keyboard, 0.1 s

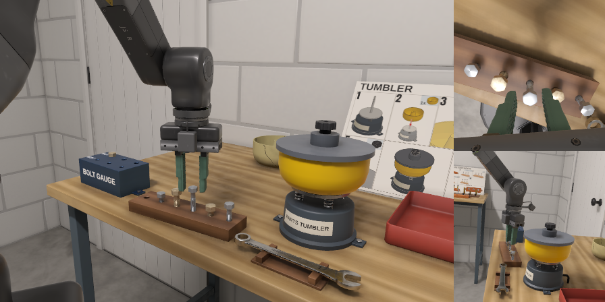R -65 239 652, 0 100 0, 99 0 -13, 31. Base. Camera 318, 0 25 97, 100 -1 0

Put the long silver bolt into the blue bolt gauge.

> x31
